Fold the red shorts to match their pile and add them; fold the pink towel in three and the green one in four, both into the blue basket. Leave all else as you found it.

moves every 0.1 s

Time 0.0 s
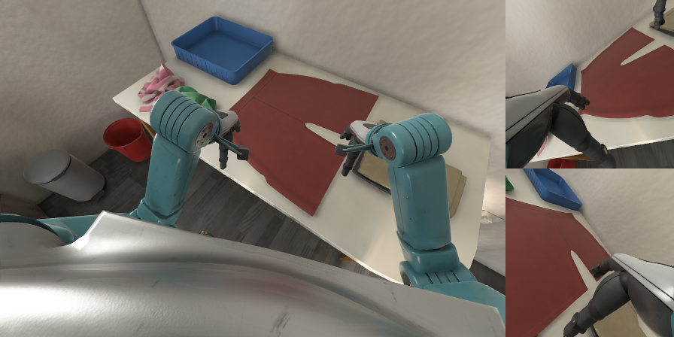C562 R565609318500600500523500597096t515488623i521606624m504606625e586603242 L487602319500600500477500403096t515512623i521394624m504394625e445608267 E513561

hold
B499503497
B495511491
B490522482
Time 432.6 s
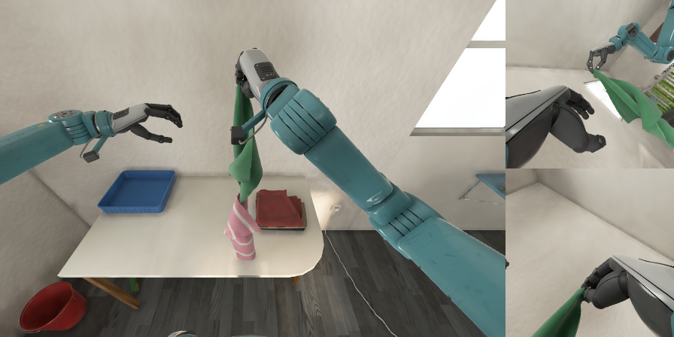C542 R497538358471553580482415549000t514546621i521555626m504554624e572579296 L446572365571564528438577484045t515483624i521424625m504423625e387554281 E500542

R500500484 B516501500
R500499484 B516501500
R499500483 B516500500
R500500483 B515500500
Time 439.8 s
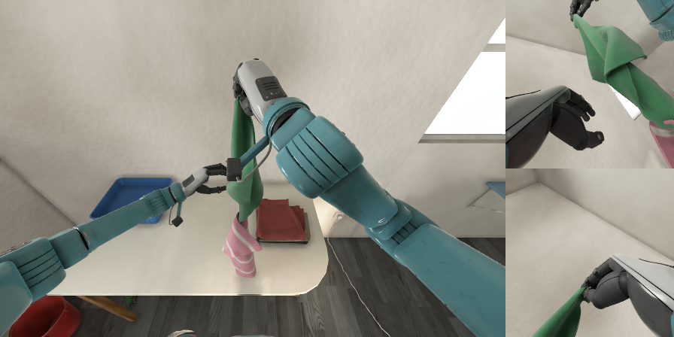C542 R497538339471553580482415550000t514546621i521555626m504554624e571582294 L478617360581549533465585461033t515476624i521429625m504429625e403587278 E500542

L478487496486495495500t500499500i500501500
L482487497486495495500t500500499i500499500
L485487497486496495500t500501500i500499500
L489487496486496495500
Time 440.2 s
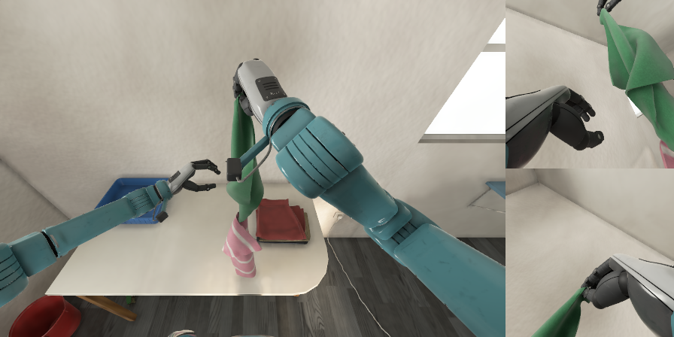C542 R497538339471553580482415550000t514546621i521555626m504554624e570582294 L470611358582550529474577442032t515476624i521429625m504430625e394583273 E500542

L493487496485495495500
L497485496485495495500
L500484496485495495500t500499500
L502483496485495495500i500501500
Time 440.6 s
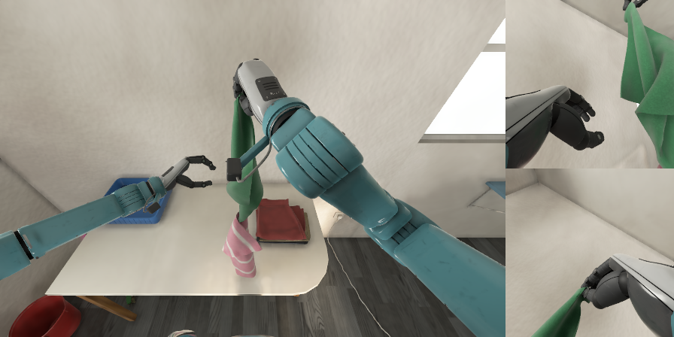C542 R497538339471553580482415550000t515546621i521555626m504554624e571582294 L468605356584549524484564425032t515477624i521429625m504430625e388578270 E500542

L503482495485495495500
L503481495485495495500
L505480495485495495500m500501500
L506480495485495495500
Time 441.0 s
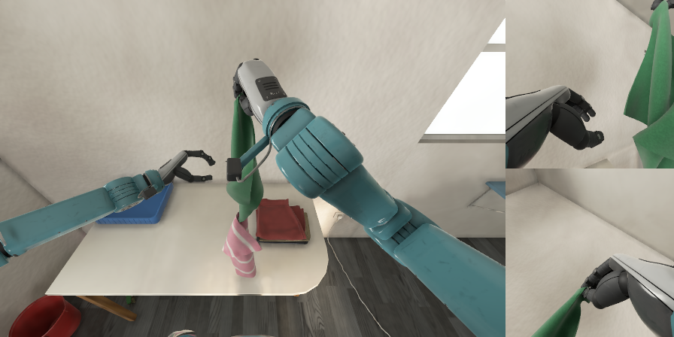C542 R497538339471553580482415550000t515546621i521555626m504554624e571582294 L470597354586548519494546411031t515476624i521430625m504430625e384573269 E500542

L506481495485495496500
L507483495485495496500
L507484495485495495500
L507486496485495495500
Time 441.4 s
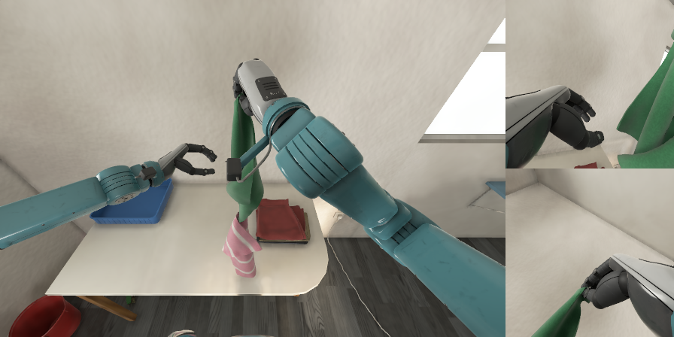C542 R497538339471553580482415550000t515546621i521555626m504554624e570582294 L473590352587546515504525403031t515476624i521430625m504430625e382568269 E500542

L507488497485495495500e501498503
L508492498485494495500e503501504
L509495498486495495500e504502505
L509497499491497497500
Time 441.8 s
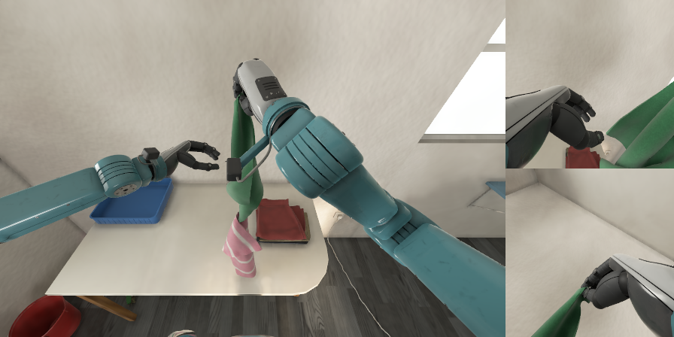C542 R497538339471553580482415550000t515546621i521555626m504554624e570582294 L476586350590543513512503401031t515476624i521430625m504430625e383568271 E500542

L510499500
L512500500
L511500500
L507500500
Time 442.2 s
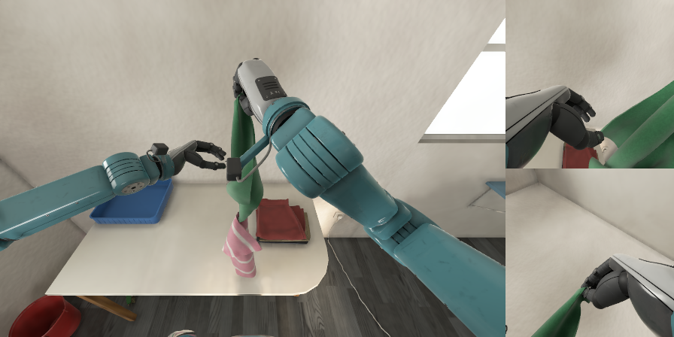C542 R497538339471553580482415550000t515546621i521555626m504554624e570582294 L481586350590542512513500401031t515476624i521430625m504430625e386570273 E500542

L503500500
hold
hold
hold
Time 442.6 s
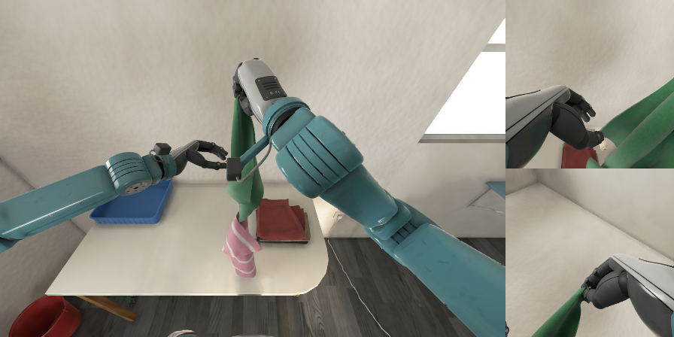C542 R497538339471553580482415550000t515546621i521555626m504554624e570582294 L481586350590542512513500401031t515476624i521430625m504430625e386570274 E500542

hold
hold
hold
hold
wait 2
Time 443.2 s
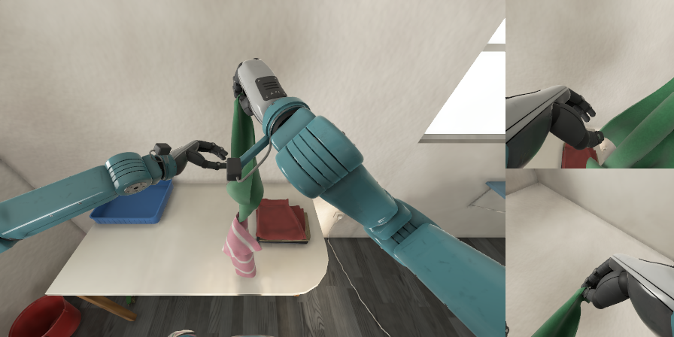C542 R497538339471553580482415550000t515546621i521555626m504554624e570582294 L481586350590542512513500401031t515476624i521430625m504430625e386570273 E500542

hold
L501501500
L507504501
L514507502
L518508503
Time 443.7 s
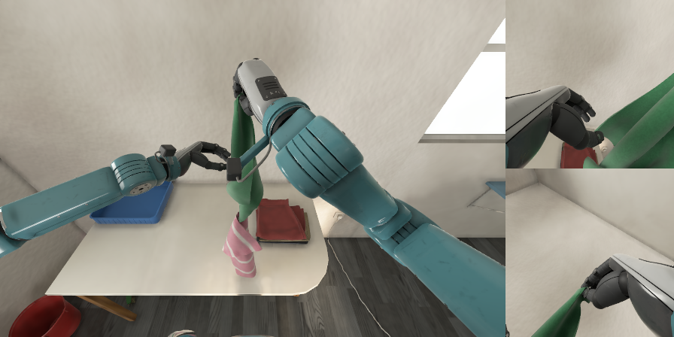C542 R497538339471553580482415550000t515546621i521555626m504554624e571582294 L484587351590542512513500401031t515476624i521430625m504430625e388572275 E500542

L518508503
L516507503t500495499i500503499m500501500
L514507502t500499500i500501500m500499500
L511506501t500497500i500502500m500501500
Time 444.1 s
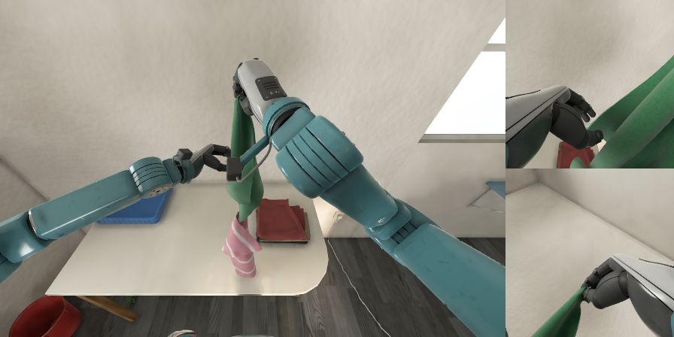C542 R497538339471553580482415550000t515546621i521555626m504554624e570582294 L491590352590542512513500401027t515474624i521432625m504431625e394577278 E500542

L510505501t500502500i500498500m500499500
L507503501t500501500i500500501m500501500
L504502501i500500501
L502501501i500501500
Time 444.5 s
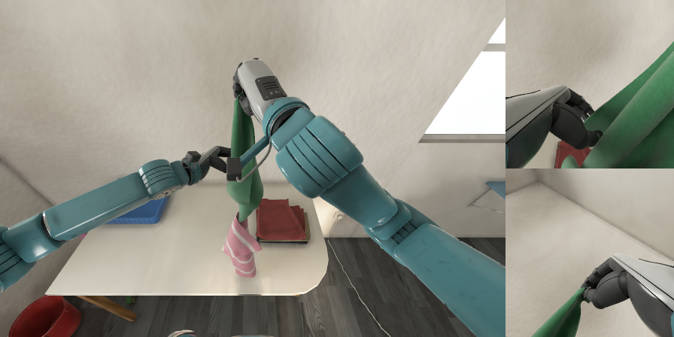C542 R497538339471553580482415550000t515546621i521555626m504554624e570582294 L494592352590542512513500401029t515475624i521431626m504431625e396579279 E500542

hold
hold
Lt500498500i500502500m500502500
Lt500497500m500501500
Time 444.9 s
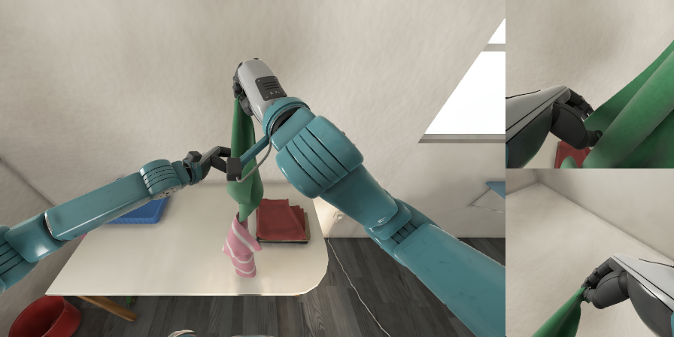C542 R497538339471553580482415550000t515546621i521555626m504554624e570582294 L494592353590542512513500401027t515474624i521432625m504432625e397580279 E500542

Lt501489498i500508498m500503499
Lt500499500i500502500m500501500
Lt501493498i500505498m500503499
Lt499503501i500499501m500501501
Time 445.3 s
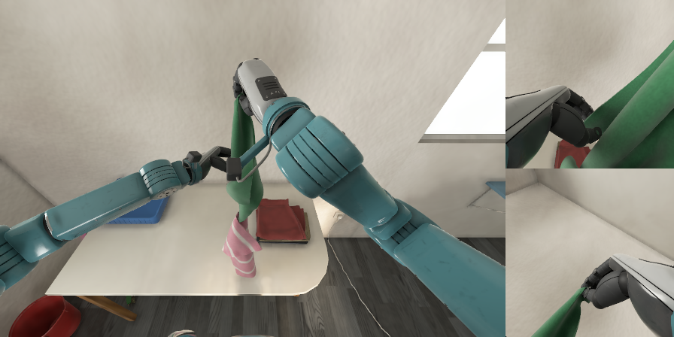C542 R497538339471553580482415550000t515546621i521555626m504554624e570582294 L495592352590542512513500401018t516468623i521437625m504434625e397580279 E500542

Lt500499500i500501500
Lt501491498i500506499m500503499
Lt500499501i500501501m500504500
Lt500497500i500501500m500502500
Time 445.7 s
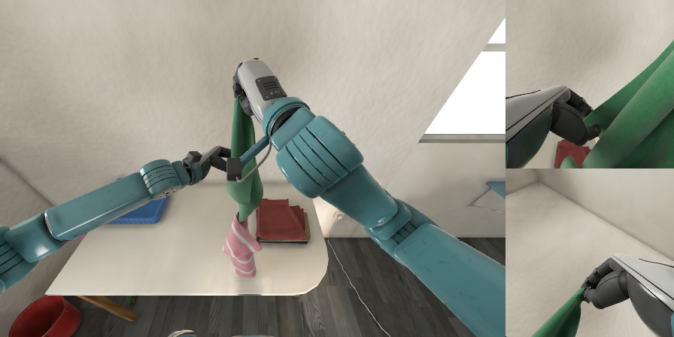C542 R497538339471553580482415550000t515546621i521555626m504554624e570582294 L495592352590542512513500401009t516463623i521441624m504437624e397580279 E500542

Lt499504502i500498501
Lm500501500
Lt499500500i500501500m500502500
Lt500497499m500501500
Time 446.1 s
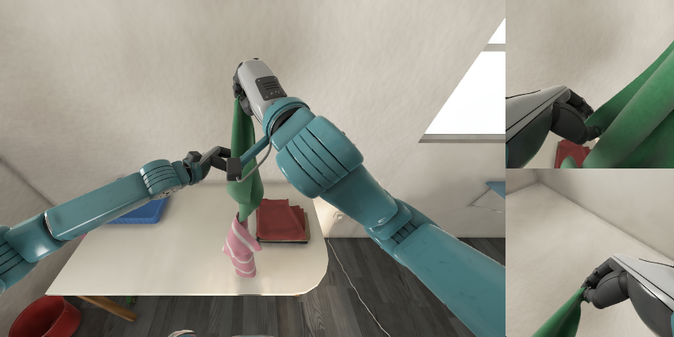C542 R497538339471553580482415550000t515546621i521555626m504554624e570582294 L494592352590542512513500401012t515466624i521440625m504439625e397580279 E500542

Lt501490497i500506498m500502499
Lt500499500i500501500m500501500
Lt500495498i500503499m500502499
Lt501490497i499506498m500504499
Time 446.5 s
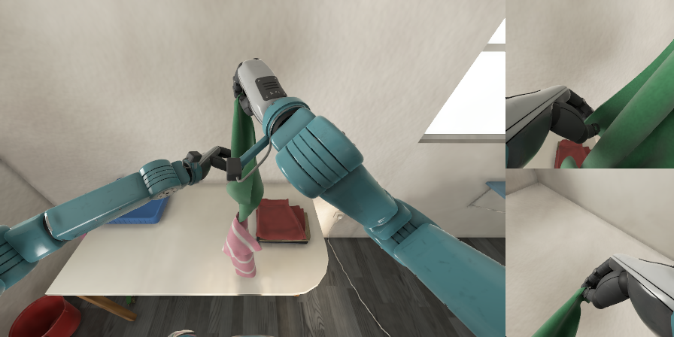C542 R497538339471553580482415550000t515546621i521555626m504554624e570582294 L494592352590542512513500401004t516460622i521444624m504441624e397580279 E500542

Lt502483493i499511496m500506498
Lt503474487i499517492m500509496
Lt504472485i499520491m500509496
Lt504470484i499521490m501508496
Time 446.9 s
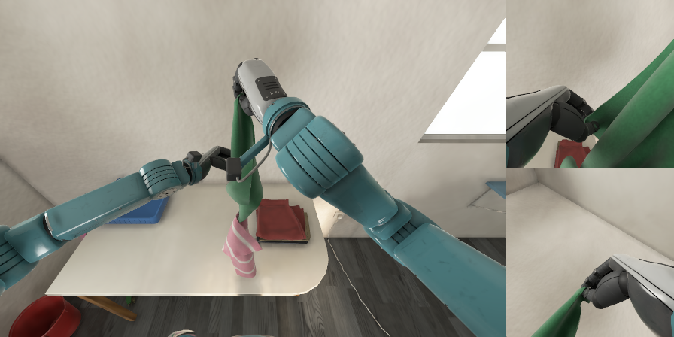C542 R497538339471553580482415550000t515546621i521555626m504554624e570582294 L494592352590542512513500401000t517458622i522444624m504447622e397580279 E500542

Lt504470483i498522489
Lt504469483i498523489m501507497
hold
Lm500508497
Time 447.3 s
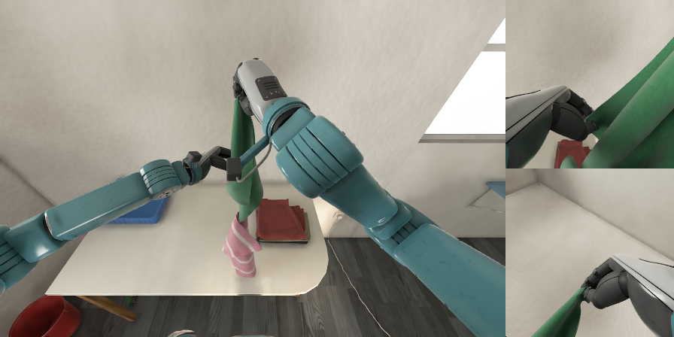C542 R497538339471553580482415550000t515546621i521555626m504554624e570582294 L494592352590542512513500401000t517457622i521444625m504447623e397580279 E500542

Li498524488m500509496
Lt504468482
Li498525488
hold
Lm501509496
R501499500 L495498499501500502500t504467481
